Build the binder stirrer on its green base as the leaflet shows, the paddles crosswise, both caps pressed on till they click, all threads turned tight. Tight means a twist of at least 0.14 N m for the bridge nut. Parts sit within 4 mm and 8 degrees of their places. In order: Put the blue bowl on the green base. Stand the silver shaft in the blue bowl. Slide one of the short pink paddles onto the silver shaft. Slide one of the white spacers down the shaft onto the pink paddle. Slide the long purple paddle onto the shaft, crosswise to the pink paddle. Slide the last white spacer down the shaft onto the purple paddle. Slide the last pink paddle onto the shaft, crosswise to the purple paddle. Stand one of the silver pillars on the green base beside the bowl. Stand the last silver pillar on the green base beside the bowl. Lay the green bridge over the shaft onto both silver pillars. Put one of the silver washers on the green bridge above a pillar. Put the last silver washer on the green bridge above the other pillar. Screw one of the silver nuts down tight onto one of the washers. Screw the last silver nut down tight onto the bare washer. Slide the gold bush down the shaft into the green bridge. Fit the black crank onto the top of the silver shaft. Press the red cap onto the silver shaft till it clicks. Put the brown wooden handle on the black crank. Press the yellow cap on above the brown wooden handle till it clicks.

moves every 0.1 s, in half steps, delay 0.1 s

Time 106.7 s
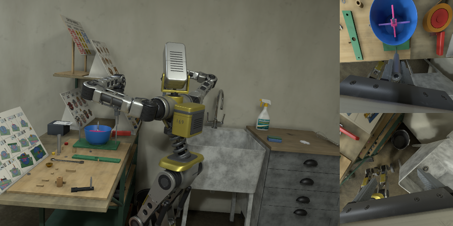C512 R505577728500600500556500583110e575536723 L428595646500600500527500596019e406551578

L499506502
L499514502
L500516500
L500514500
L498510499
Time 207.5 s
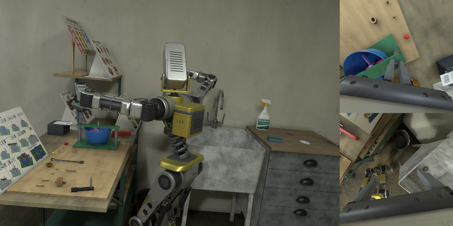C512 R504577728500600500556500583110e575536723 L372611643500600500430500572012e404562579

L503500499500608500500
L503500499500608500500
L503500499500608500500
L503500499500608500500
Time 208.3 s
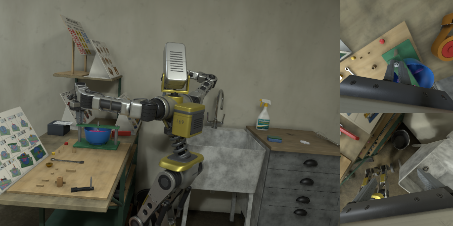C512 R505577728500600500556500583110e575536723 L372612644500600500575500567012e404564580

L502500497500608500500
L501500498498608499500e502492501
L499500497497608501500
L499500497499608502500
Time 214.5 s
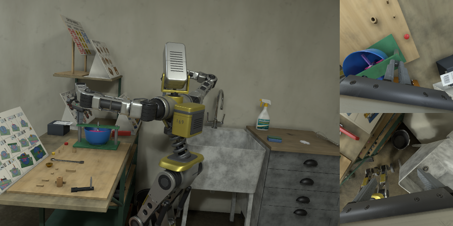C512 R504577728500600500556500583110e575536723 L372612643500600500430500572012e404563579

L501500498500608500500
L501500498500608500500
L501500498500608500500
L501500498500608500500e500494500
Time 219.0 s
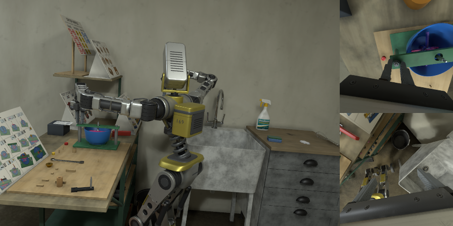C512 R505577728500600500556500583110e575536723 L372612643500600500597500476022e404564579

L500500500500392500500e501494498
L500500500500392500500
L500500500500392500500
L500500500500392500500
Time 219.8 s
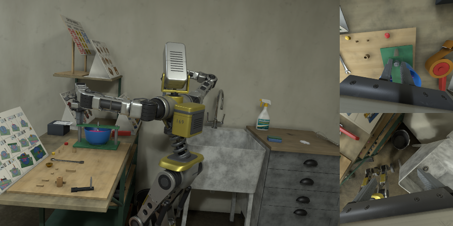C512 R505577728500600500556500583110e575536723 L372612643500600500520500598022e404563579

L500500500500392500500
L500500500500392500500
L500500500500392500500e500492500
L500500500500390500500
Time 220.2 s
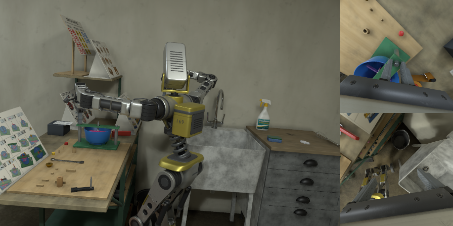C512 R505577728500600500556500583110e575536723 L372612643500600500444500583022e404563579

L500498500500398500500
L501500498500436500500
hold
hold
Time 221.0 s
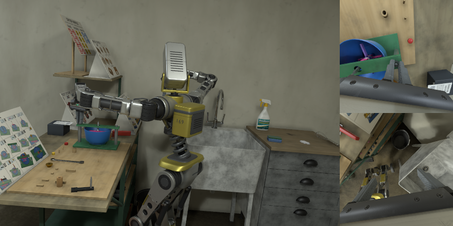C512 R505577728500600500556500583110e575536723 L372612643500600500407500537012e404562579

L502500501498508499500
L502500501498546499500
L502500501500586500500
L502500501500604500500
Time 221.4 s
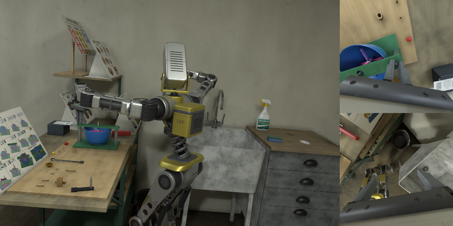C512 R504577728500600500556500583110e575536723 L372612643500600500418500557012e404562579

L503500499500608500500
L503500499501610498500
L503500499500610500500
L503500499500610500500
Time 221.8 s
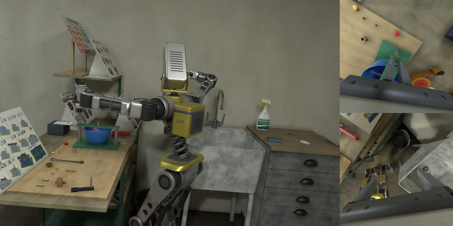C512 R504577728500600500556500583110e575536723 L372612643500600500483500599012e404563579

L503500499498610499500
L503500499498610499500
L501500498500610500500
L502500497500608500500
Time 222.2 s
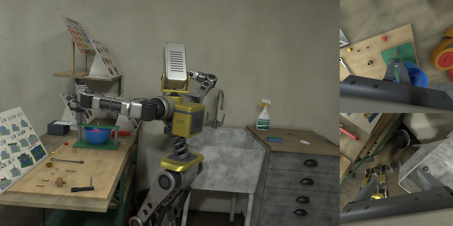C512 R504577728500600500556500583110e575536723 L372612644500600500560500580012e404563579

L502500497498608499500
L502500497498610499500
L502500497500610500500
L501500496500608500500
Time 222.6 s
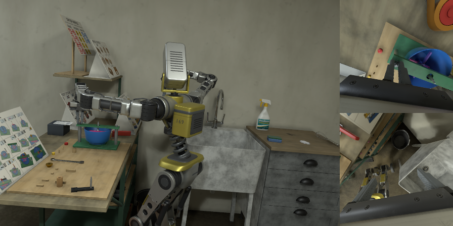C512 R504577728500600500556500583110e575536723 L372612644500600500599500513012e404564579

L499500497498608499500
L499500497497610501500
L499500497499610502500e501496496
L499500497500608500500
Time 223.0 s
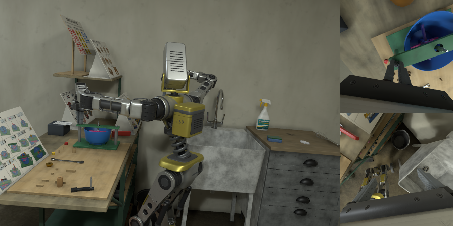C512 R505577728500600500556500583110e575536723 L372612644500600500578500437012e404564579

L499500497500608500500
L499500497500608500500
L498500499500608500500
L498500499500608500500
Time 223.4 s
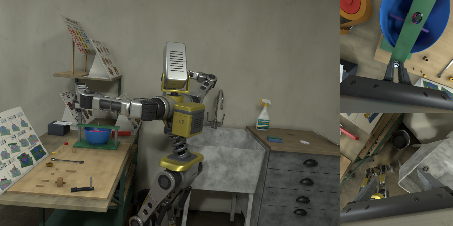C512 R505577728500600500556500583110e575536723 L372612643500600500508500400012e404564579

L498500499499608502500
L498500499499608502500
L498500499500600500500
L498500499500564500500
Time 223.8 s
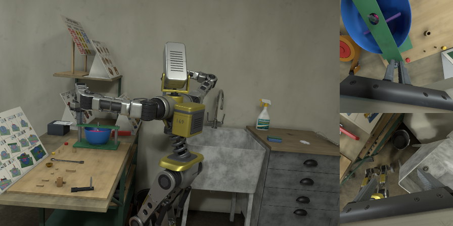C512 R505577728500600500556500583110e575536723 L372612643500600500435500424012e404565579

hold
hold
hold
L500500500500500500510
hold
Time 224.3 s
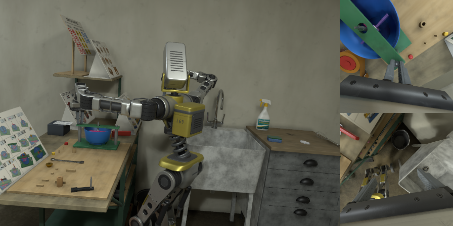C512 R505577728500600500556500583110e575536723 L372612643500600500421500438012e404565579

hold
hold
L500500500500476500500
L500500500500432500500
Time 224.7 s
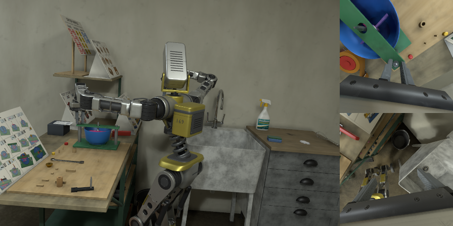C512 R505577728500600500556500583110e575536723 L372612643500600500421500438022e404565579

L500500500500402500500
L500500500500394500500e501492498
L500500500500392500500
L500500500500392500500
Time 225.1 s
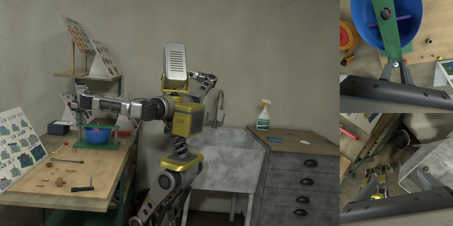C512 R505577728500600500556500583110e575536723 L372612643500600500472500404022e404564579

L502500501500392500500
L500500500500392500500
L500500500500392500500
L500500500500392500500
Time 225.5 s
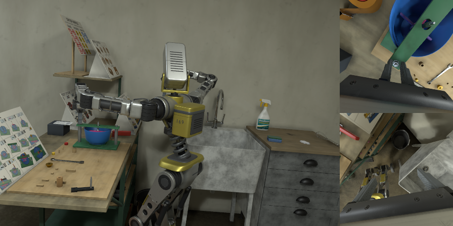C512 R505577728500600500556500583110e575536723 L372612643500600500550500413022e404564579

L500500500500392500500
L500500500500392500500
L500500500500390500500
L500500500500392500500
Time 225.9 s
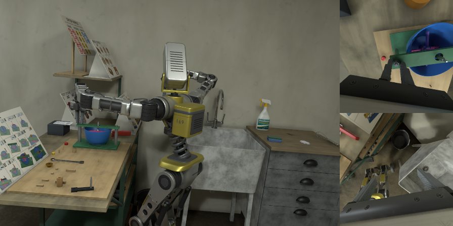C512 R505577728500600500556500583110e575536723 L372612643500600500597500476022e404564579

L500500500500392500500
L500500500500392500500
L500500500500392500500
L500500500500392500500e500494500
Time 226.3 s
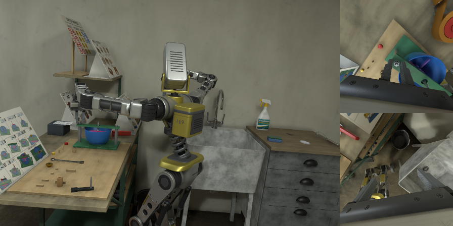C512 R505577728500600500556500583110e575536723 L372612643500600500584500554022e404564579

L500502500500392500500
L500500500500392500500
L500500500500392500500
L500500500500392500500
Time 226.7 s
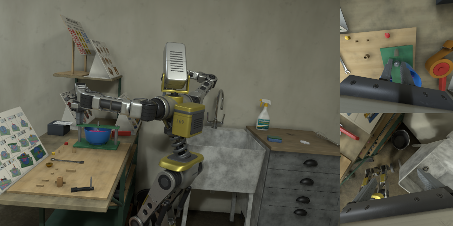C512 R505577728500600500556500583110e575536723 L372612643501600500520500598022e404563579

L500500500500392500500
L500500500500390500500
L500500500500390500500
L500500500500392500500
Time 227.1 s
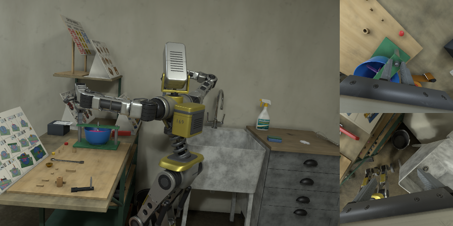C512 R505577728500600500556500583110e575536723 L372612643500600500443500582022e404563579

L500500500500416500500
L500500500500458500500
hold
hold
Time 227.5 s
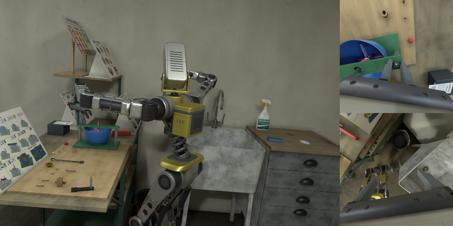C512 R505577728500600500556500583110e575536723 L372612643500600501407500537022e404563579

L500500500498502499478
hold
hold
hold
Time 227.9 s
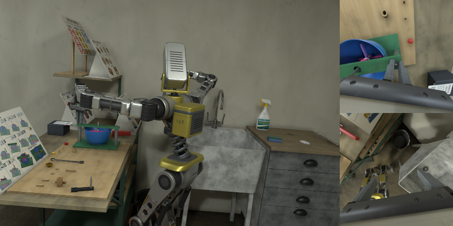C512 R504577728500600500556500583110e575536723 L372612643500600500407500537012e404563579

L502500501500524500500
L502500501500566500500e501496498
L502500501500596500500
L502500501500606500500
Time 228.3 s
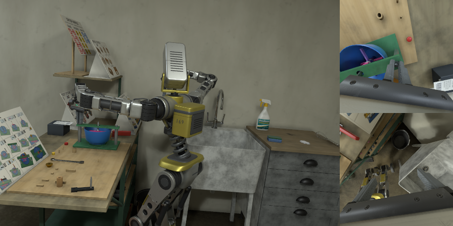C512 R504577728500600500556500583110e575536723 L372612643500600500417500556012e404563579

L503500499500606500500
L503500499500606500500
L503500499500608500500
L503500499500608500500
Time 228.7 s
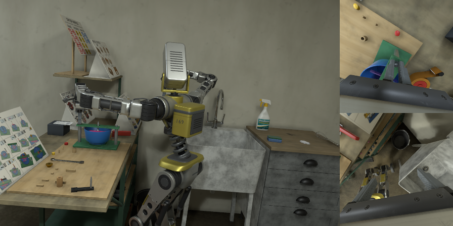C512 R504577728500600500556500583110e575536723 L372612643500600500481500598012e404563579

L503500499498606499500
L503500499498606499500
L502500497498608499500
L502500497500608500500
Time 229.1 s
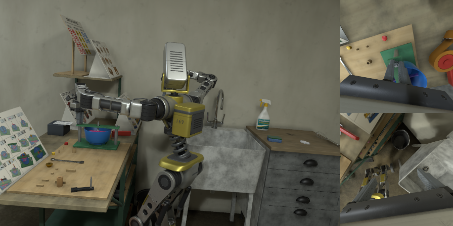C512 R504577728500600500556500583110e575536723 L372612644500600500556500583012e404564579

L502500497498608499500
L502500497498606499500
L502500497498606499500
L501500496498608499500
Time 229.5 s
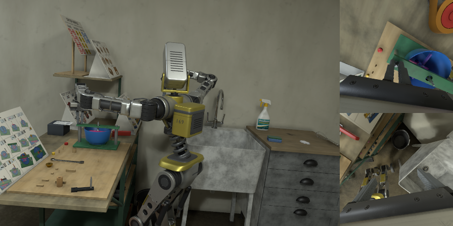C512 R505577728500600500556500583110e575536723 L372613644500600500598500518012e404564579

L501500496498608499500
L499500497498606499500
L499500497500606500500e501494496
L499500497500606500500
